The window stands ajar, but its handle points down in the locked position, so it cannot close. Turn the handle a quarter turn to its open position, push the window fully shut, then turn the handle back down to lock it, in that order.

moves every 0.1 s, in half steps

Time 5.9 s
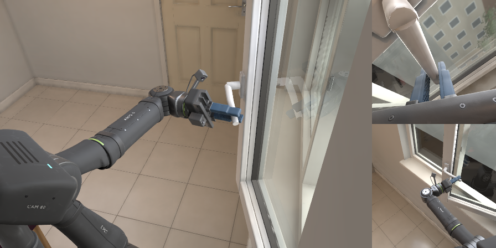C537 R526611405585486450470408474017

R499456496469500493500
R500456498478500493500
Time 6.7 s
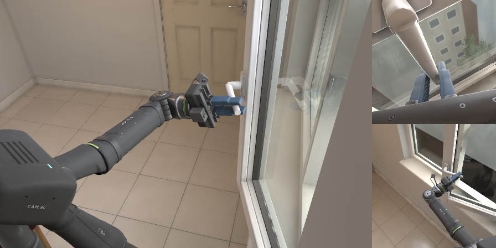C537 R527604405585473455469405498017

R532494503501508494500
R552486504499512496500
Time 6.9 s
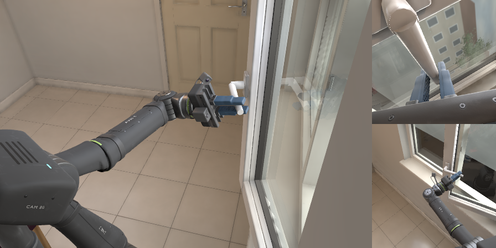C537 R530604405583472452467406499017

R568488502500516498500
R574488501500518498500
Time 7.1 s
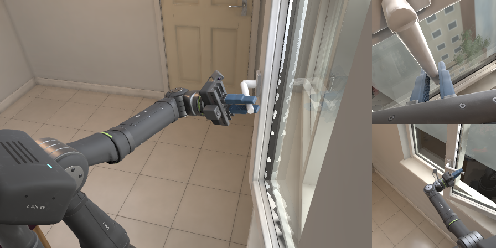C537 R537604406580472447467406501017

R576488498500520498500
R575490496500520498500
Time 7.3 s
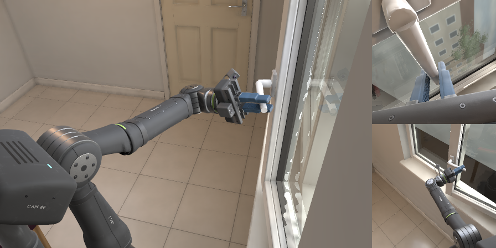C537 R545604405576472441467406503017

R570490493499518496500
R562490493499516496500
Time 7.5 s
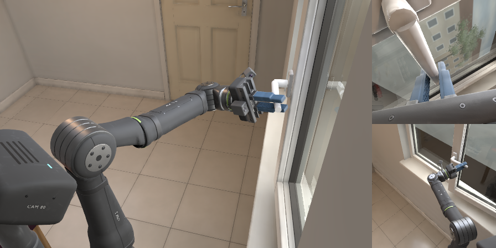C537 R553604405571471436467406506017

R548492493500512498500
R537492493500508498500
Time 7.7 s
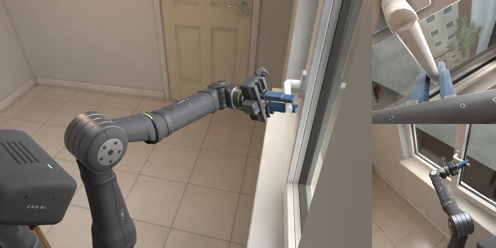C537 R559604404568471432468406507017

R526492496500506498500
R520492497500504498500
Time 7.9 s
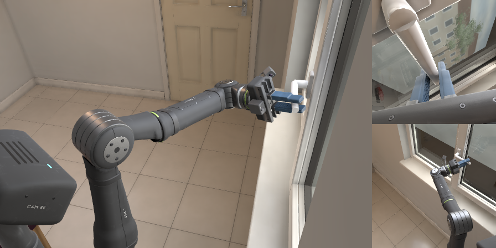C537 R562604403566471431468406508017

R514492499500504498500
R510492500
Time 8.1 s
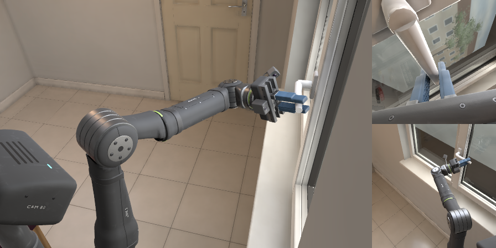C537 R563604403565471429468406509017

R508492500500502498500
R508492500
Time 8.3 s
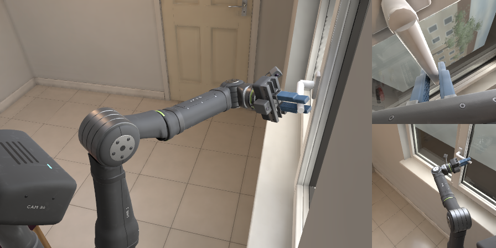C537 R564604403564471429468406509017

R508494500500502498500
R510494500
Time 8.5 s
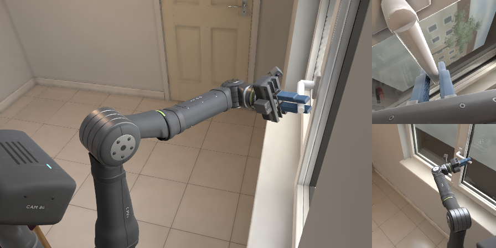C537 R564604403564471428468406509017

R512494499
hold
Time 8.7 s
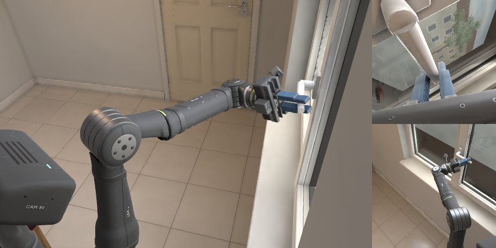C537 R564604403563471428467406509017

R510500500
R510494500
R510496500
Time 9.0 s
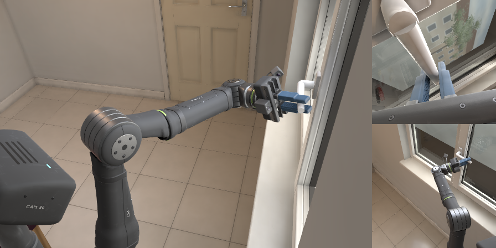C537 R564604403563471428467406509017

R510512500510498498500
R508530500521496493500
